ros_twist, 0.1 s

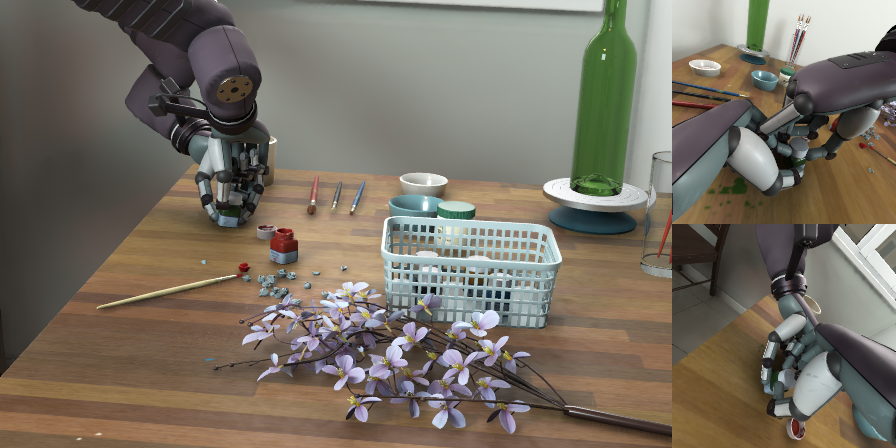R 646 -189 28, 2 7 -100, 27 96 7, 8, tips 18 24 121, 16 60 122, 7 36 67, -9 35 58, -23 35 52. L 657 -187 15, -6 -78 -63, -100 8 0, 13, tips 19 -15 139, 15 -50 142, 7 -37 66, -9 -36 58, -23 -36 52. Camera 450 -1666 473, 22 93 -30, 97 -22 4

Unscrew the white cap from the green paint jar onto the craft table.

right_twist: {linear: {x: 0.001, y: -0.003, z: 0.005}, angular: {x: 0.05, y: -0.02, z: 0.04}}
right_gripper: {position: 0.000}
right_thumb: {thumb_x: 0.000, thumb_y: 0.000, thumb_z: 0.000}
right_index: {index_x: 0.000, index_y: 0.000, index_z: 0.000}
right_middle: {middle_x: 0.000, middle_y: 0.000, middle_z: 0.000}
right_ring: {ring_x: 0.000, ring_y: 0.000, ring_z: 0.000}
right_little: {little_x: 0.000, little_y: 0.000, little_z: 0.000}
left_twist: {linear: {x: 0.000, y: 0.000, z: 0.000}, angular: {x: 0.00, y: 0.00, z: 0.00}}
left_gripper: {position: 0.000}
left_thumb: {thumb_x: 0.000, thumb_y: 0.000, thumb_z: 0.000}
left_index: {index_x: 0.000, index_y: 0.000, index_z: 0.000}
left_middle: {middle_x: 0.000, middle_y: 0.000, middle_z: 0.000}
left_ring: {ring_x: 0.000, ring_y: 0.000, ring_z: 0.000}
left_little: {little_x: 0.000, little_y: 0.000, little_z: 0.000}
